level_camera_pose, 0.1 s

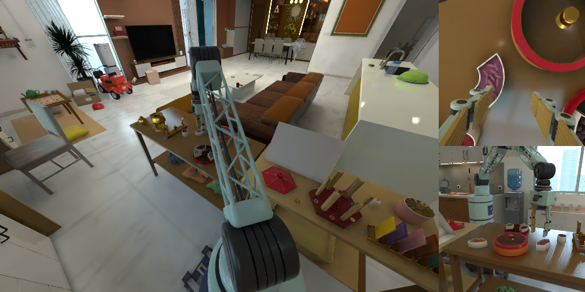R -157 709 1073, 1 100 -3, 44 -3 -90, 74. Base. Camera 796, 0 64 76, 100 0 0
R461677518501600497544497410074 B500500500

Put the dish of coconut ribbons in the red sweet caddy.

R460678528500600500540500408074
